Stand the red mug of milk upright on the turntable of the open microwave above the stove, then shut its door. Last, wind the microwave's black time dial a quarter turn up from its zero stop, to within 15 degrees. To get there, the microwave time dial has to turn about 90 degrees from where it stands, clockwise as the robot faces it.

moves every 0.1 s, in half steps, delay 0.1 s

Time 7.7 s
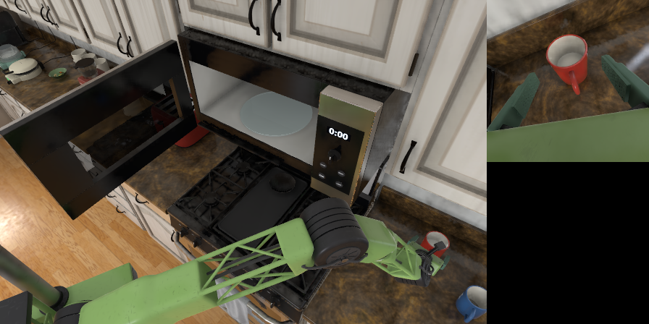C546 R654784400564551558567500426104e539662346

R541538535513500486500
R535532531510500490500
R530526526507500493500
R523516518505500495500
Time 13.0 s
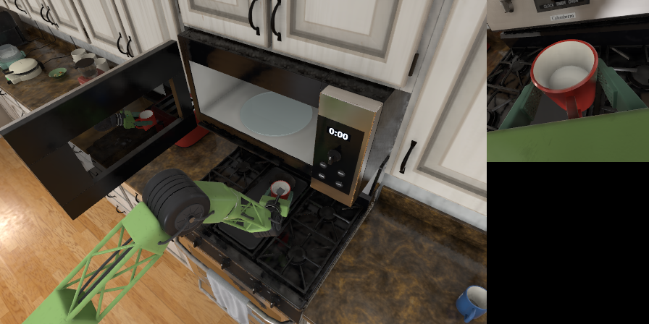C546 R513766464526538589596500471079e446648364

B471503532
R500498500 B480502522
B489502512
hold
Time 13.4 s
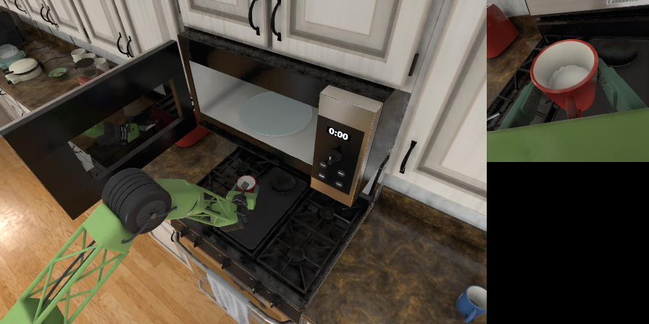C546 R482766472517538591598500481079e425648366

hold
hold
hold
hold
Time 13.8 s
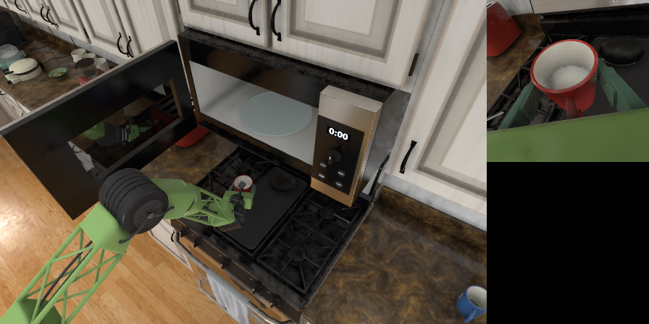C546 R480767472517538591598500482079e424648366

hold
hold
hold
hold
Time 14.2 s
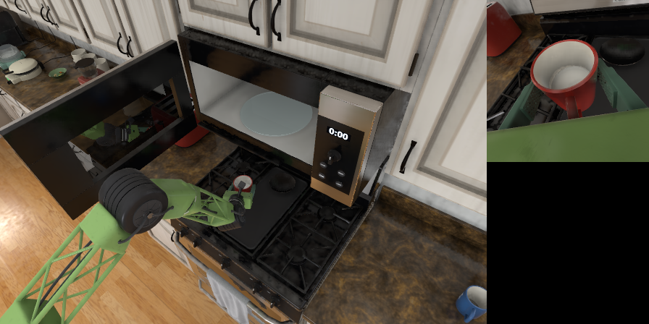C546 R480766472517538591598500482079e423648366

hold
hold
hold
R496490497500502500500
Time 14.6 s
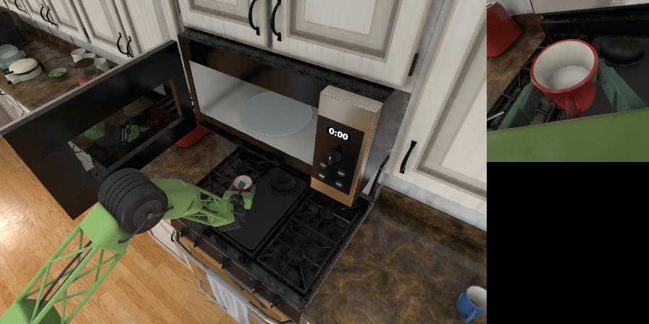C546 R480766472517538591598500482079e423648365

R493482493500506500500
R488466486500510500500
R483454481500514500500
R476434477502520500500
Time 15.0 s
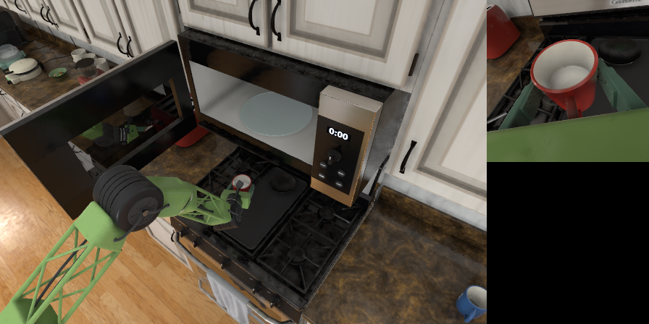C546 R478763471520538590598500478079e421644365

R468422472502524500500
R467410470500528500500
R469404470500530500500
R469398478500530500500
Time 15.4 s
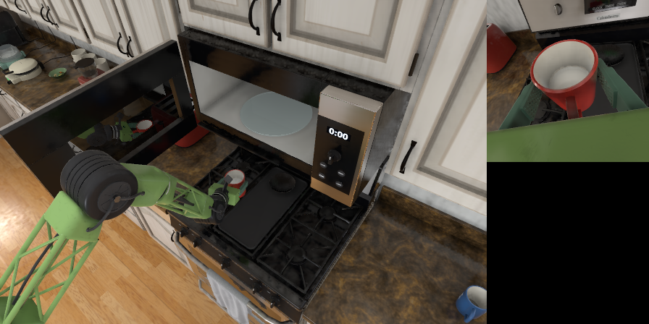C546 R473747465536538585592500461079e410626362

R473398483500528500500
R475394490502528498500
R481392495502528498500
R484392501500526500500
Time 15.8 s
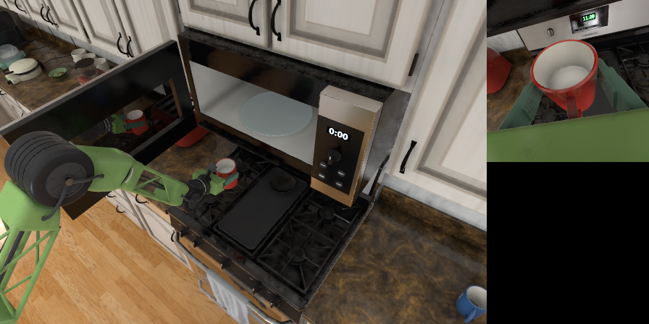C546 R467725461554537576582500442079e394608358

R487392506500524500500
R492394513500524500500
R497396520502524500500
R509402528502522500500
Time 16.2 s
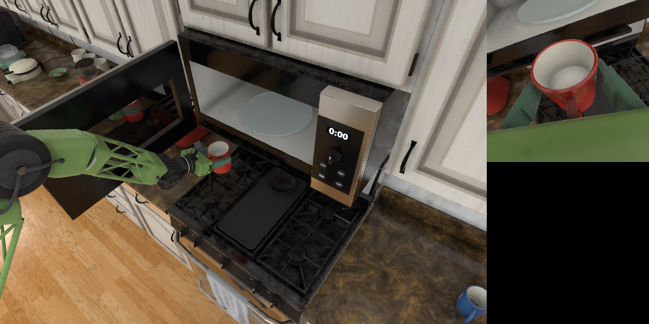C546 R464703461567538564569500428079e380595353

R522412536500518498500
R538426547500516498500
R549440555502512500500
R562458562502508500500
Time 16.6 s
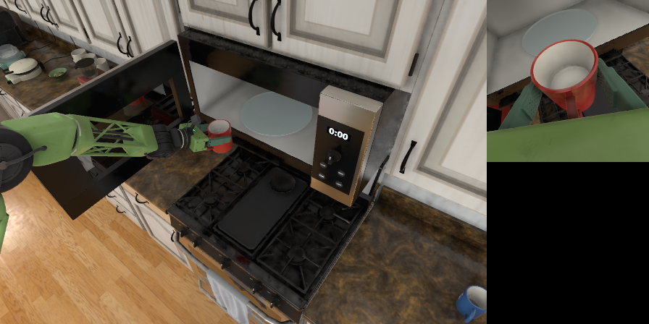C546 R469684469575538554558500419079e375593354

R570474563500506498500
R576488564
R578496564
R578498562
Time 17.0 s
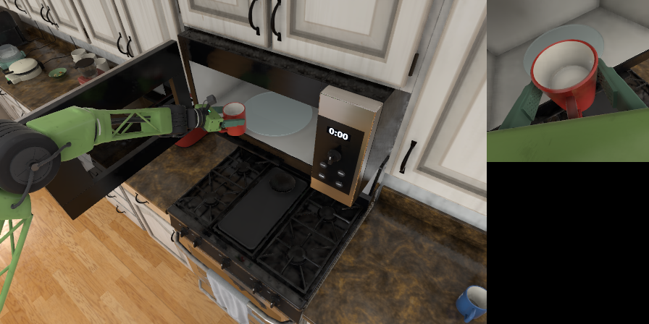C546 R484678483578538550554500416079e381604362

R578500562
R576500562
R576500562
R568500554
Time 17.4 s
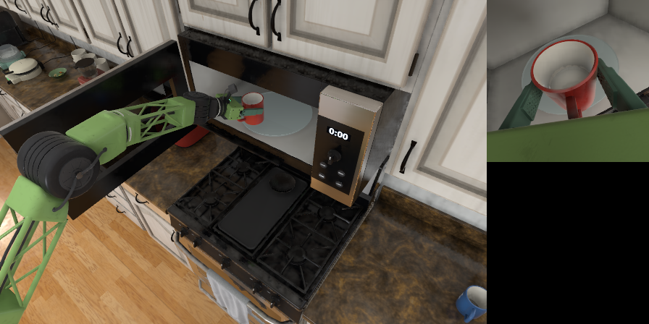C546 R500678497578538550554500416079e392621371

R557500544
R545508534
R534520526
R521526518
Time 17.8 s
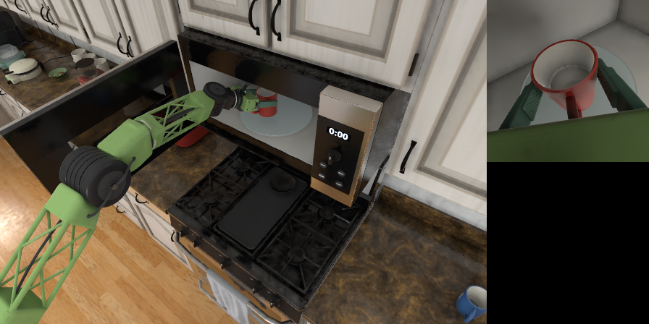C546 R513679507578538550554500416079e401641379

R509522508
R502518502
R502514500
R500510500
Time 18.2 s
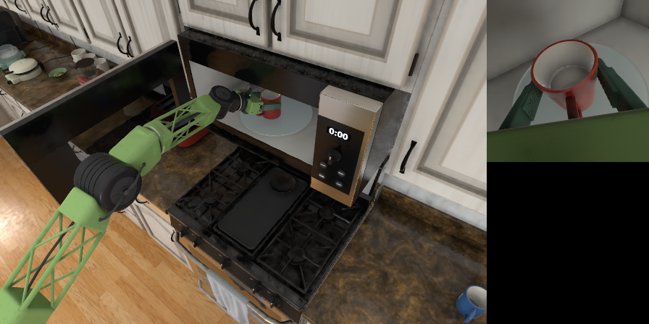C546 R516685510578537550554500416079e403649382

hold
hold
R500502500
R500504500500500500525
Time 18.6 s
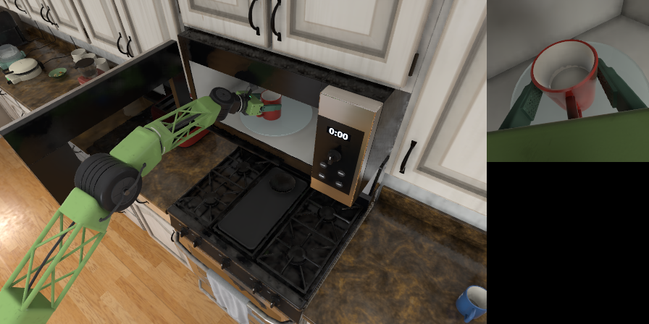C546 R516686510578537550554500416079e403649382

hold
hold
hold
hold
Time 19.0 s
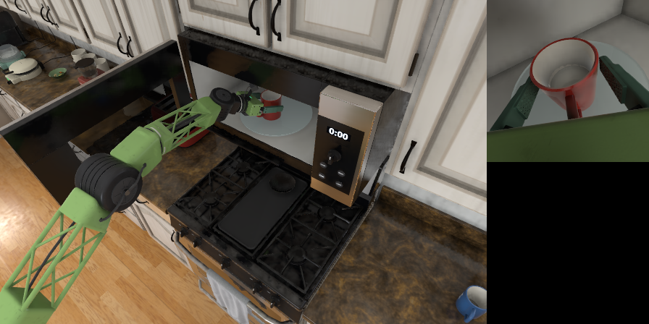C546 R516686510578537550554500416103e403649382

R495498495
R484498489
R463494477
R445494468
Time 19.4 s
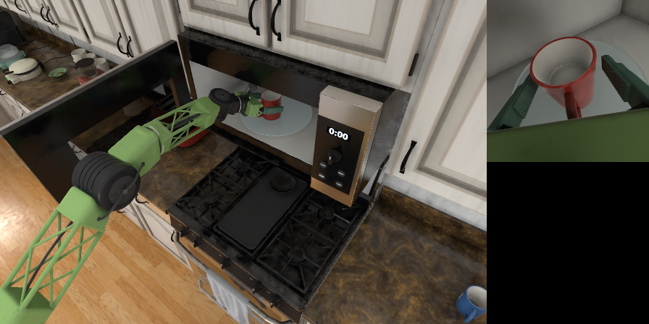C546 R514686508578537550554500416104e402646381

R434490458
R432490450
R431492441
R430490433
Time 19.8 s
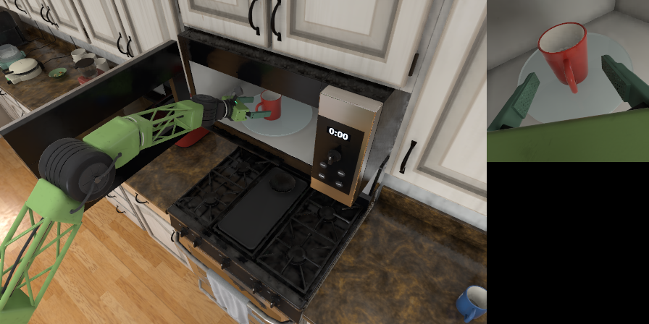C546 R501684500578537551554500416104e393626374

R430488427
R428488423
R428486423497496506500
R428482424494490509500
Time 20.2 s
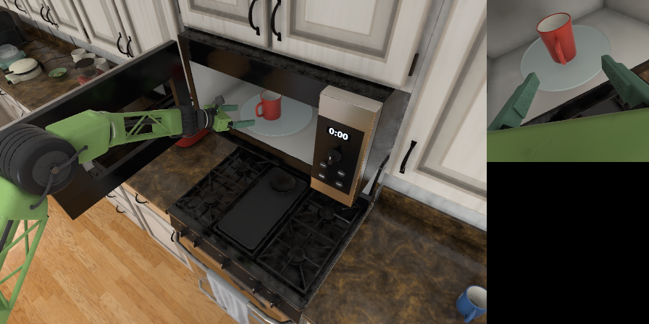C546 R486682484578537551554500416104e383607363

R425472428494486511500
R422464436494484511496
R420456445496482511500
R421448452500482512485
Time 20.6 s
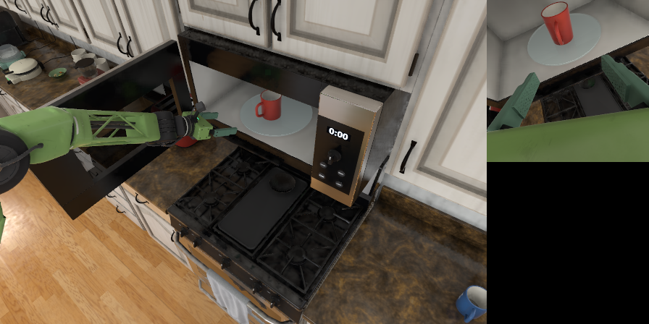C546 R469676469570543557563501422101e374588348

R422442456500480512500
R420438460500478512479
R419436462500478514500
R421436464498480514479
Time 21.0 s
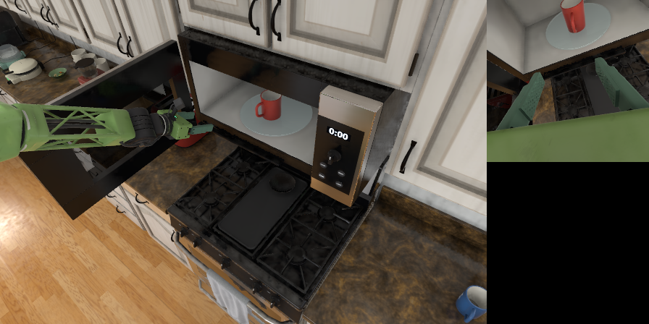C546 R451664459557549566573507432079e364574332

R421436464496480511500
R419438464496478511479
R419436462494478511500
R420434460494480511479
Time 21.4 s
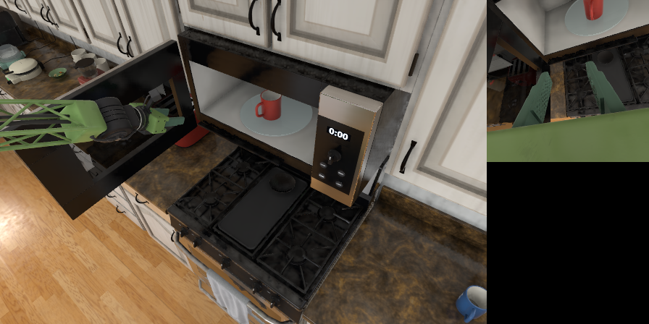C546 R433651450542555572582512444051e355563316

R420436460492480511500
R420436460490482508479
R422436460489484506500
R422436460487484506477
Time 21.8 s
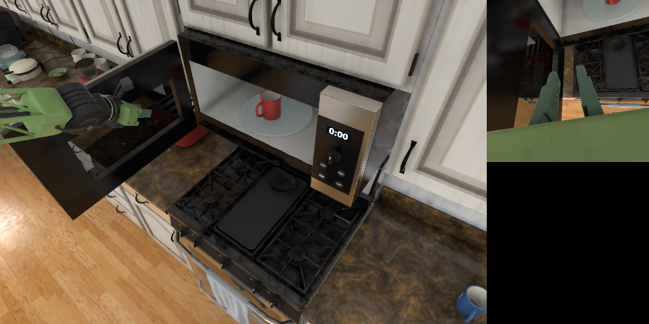C546 R416637441527562574588515455022e345555301

R421436462485486504500
R421438464486488502500
R413440473486488500500
R409446484486488498500
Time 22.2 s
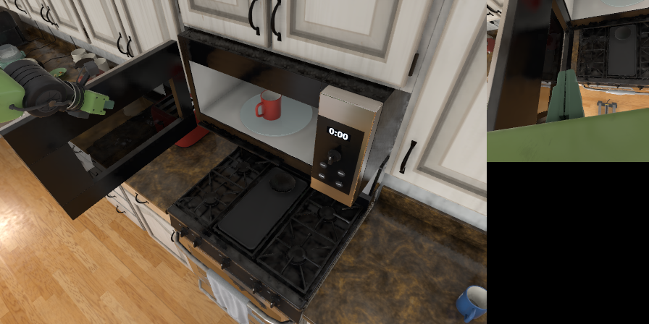C546 R399624432519570569592513462000e335550288

R408460504486488498500
R411472521486488498500
R414486538486488498500
R418494549487490496500
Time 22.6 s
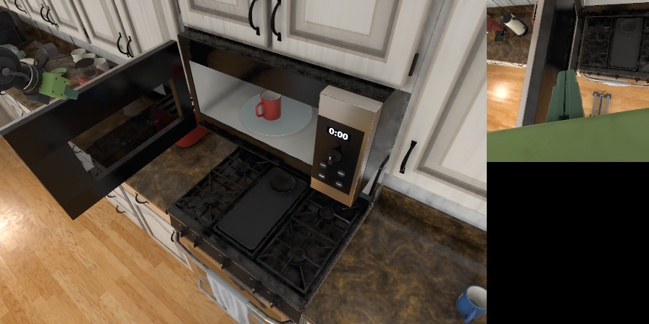C546 R379615431515576563595507470000e329549284

R421500555489490496500
R425504558490490496500
R431510557490492498500
R434516551487496502500
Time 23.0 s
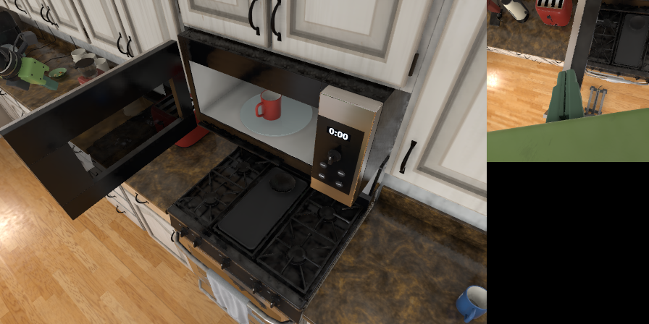C546 R361614442513581557597501476000e326551294

R450530540485498504500
R470546523487498504500
R486556508487500504500
R497558495487500502500
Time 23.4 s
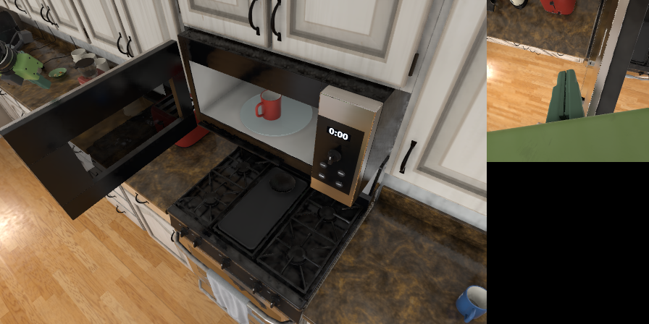C546 R350621451511587549598500478000e325555306

R501548494489500502500
R503534494493500503500
R503518496496500501500
hold
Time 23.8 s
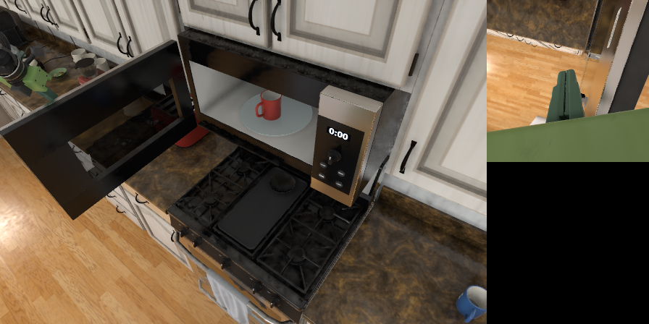C546 R350631450509590542598500478000e326556311

hold
hold
R505500495
R513500486500502500500
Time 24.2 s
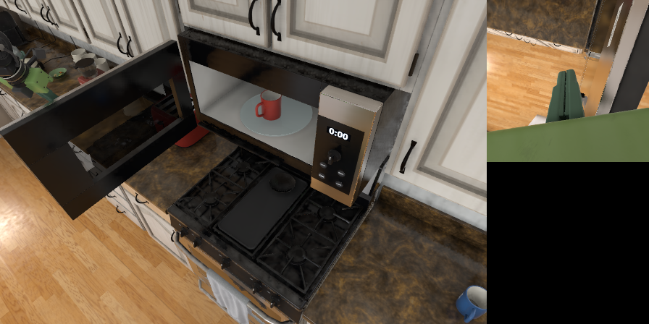C546 R350632450509591541598500478000e326556311

R527500474500504500500
R541500462500506500500
R558500449500508500500
R571498439500510500500
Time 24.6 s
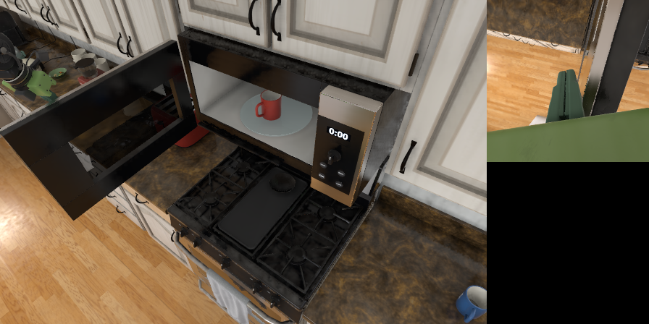C546 R355632445510591541597500476000e327555307

R582498437500512500500
R590500441500512500500
R595502442500514500500
R597500446500516500500
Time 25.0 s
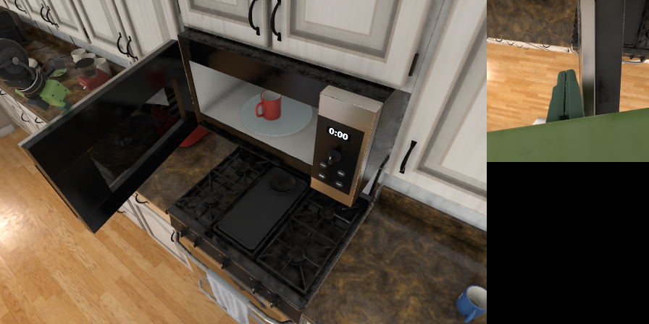C546 R373632432513591540595500468000e331552298

R600500452498516500500
R603500459498516500500
R606500464500516498500
R605500468500516498500
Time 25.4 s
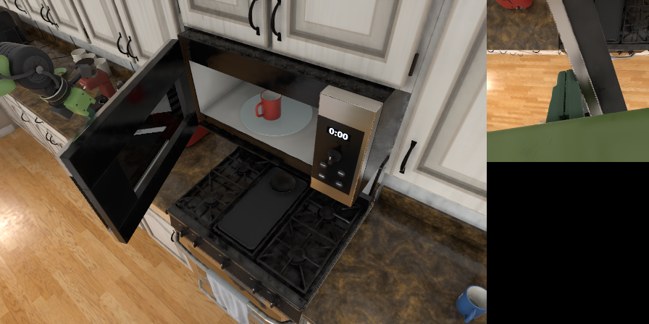C546 R395632422518591538590501457000e336552294

R606500474500516500500
R609502482500516500500
R612502487500516498500
R611500491500514498500
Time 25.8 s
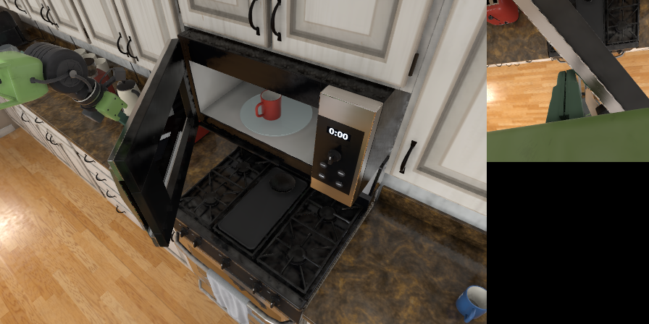C546 R419632416522591536584501446000e345554296

R610500497500512498500
R609500501500512498500
R609500505500512498500
R610500509503510496500
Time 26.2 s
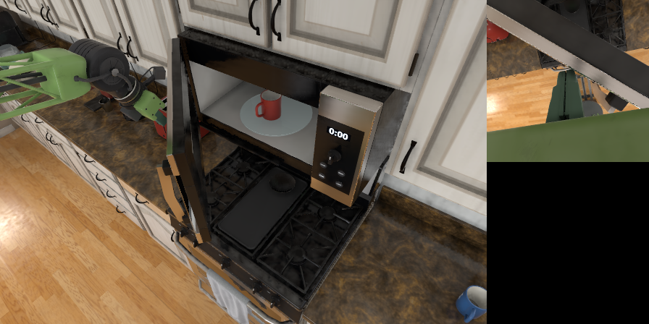C546 R443632415526590534579500438000e356558303

R611500515505510497500
R610500521505508495500
R607500529505506493500
R602500532505506493500
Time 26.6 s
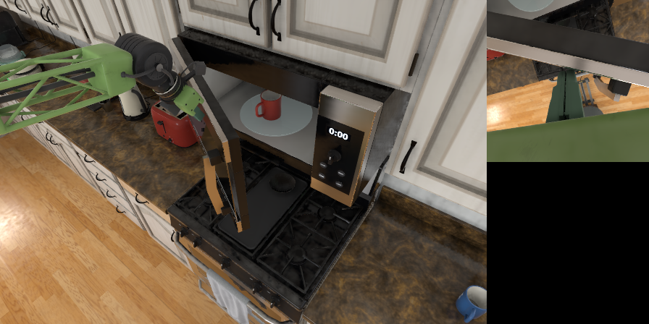C546 R467632418530589534574501433000e371566311

R597500535505506495500
R591500538505504495500
R582502541505504495500
R576500542505504493500
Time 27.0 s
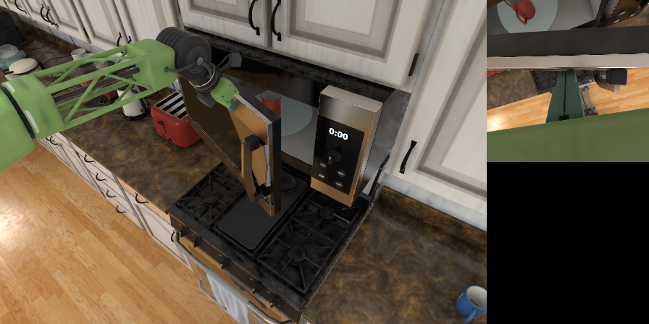C546 R488632426534587536572500430000e385577321

R568498540505502495500
R562500539505500495500
R556500538505500495500
R548500537505502497500
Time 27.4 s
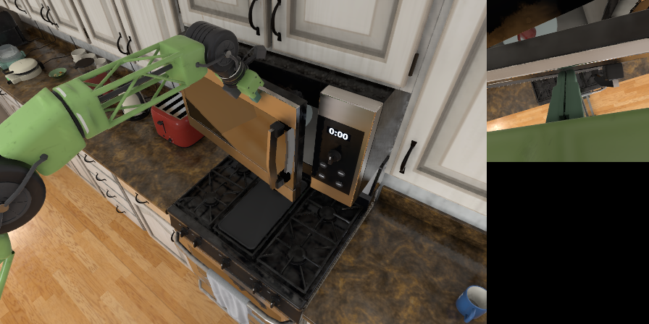C546 R504631435538584538570500429000e397588330

R543500534503502496500
R539500531503500496500
R532500528503500496500
R530500526
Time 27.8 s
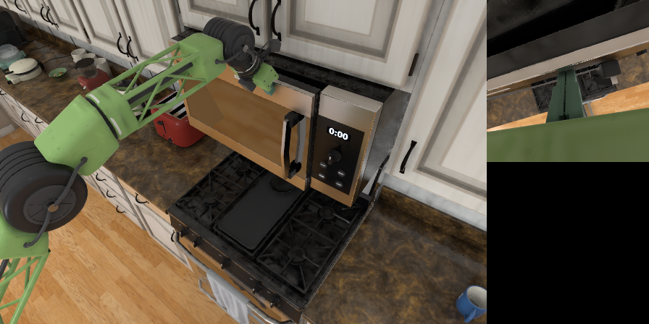C546 R513631442540583539570500429000e406600338

R526502525
R523502520502500498500
R502502500500500500510
R502502500500500500505
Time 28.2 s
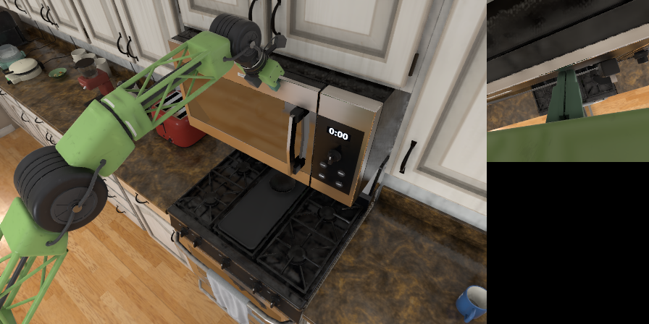C546 R516631445540583540570500429000e410606342

hold
R499504506
hold
hold
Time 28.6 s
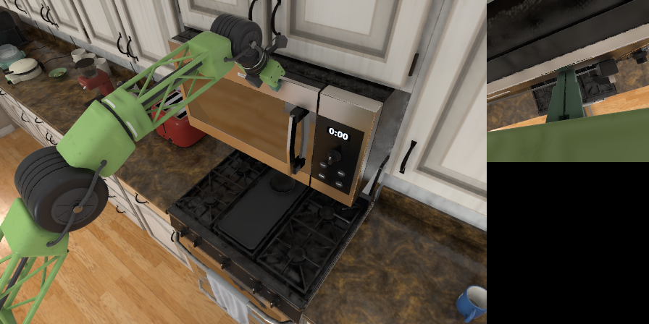C546 R516631445540583539570500429000e410606342

R496502499
R491502492
R481500478
R472496465
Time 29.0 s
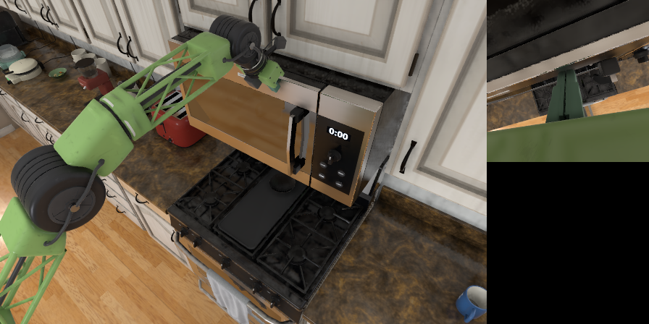C546 R515632445540583539570500429000e409604341

R460496452
R451498443
R451498443
R458498450
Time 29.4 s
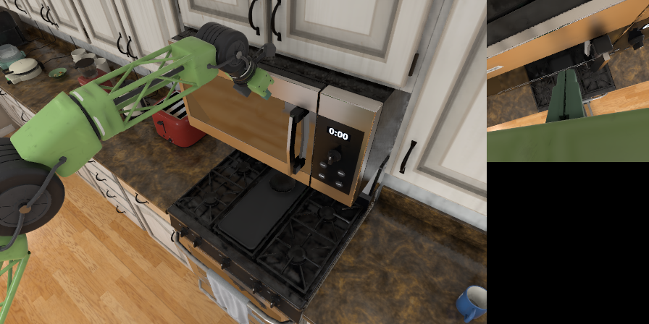C546 R508631435540582540570500429000e399589330

R472502465
R482502477
R492500488
R497500495
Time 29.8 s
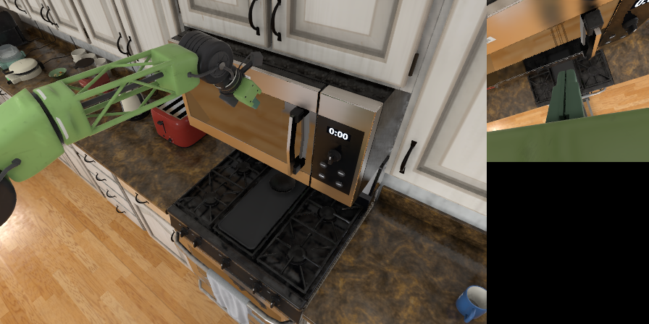C546 R501631427540582540570500429000e391580322

hold
hold
R500500500
B495501495
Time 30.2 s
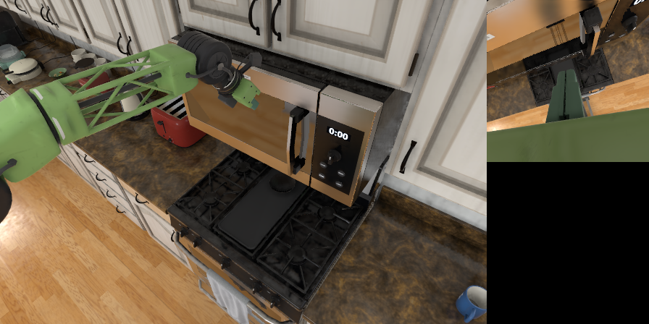C546 R500631426540583540570500429000e391580321

B483503483
B468505467
B457507455
B452507450
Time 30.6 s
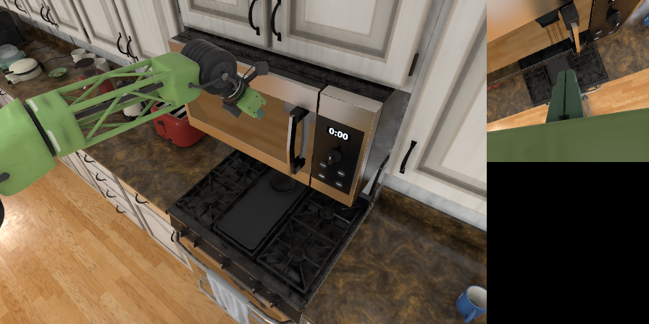C546 R505632411542583537566500425000e391580312

B454504452
B463501462
B478500476
hold
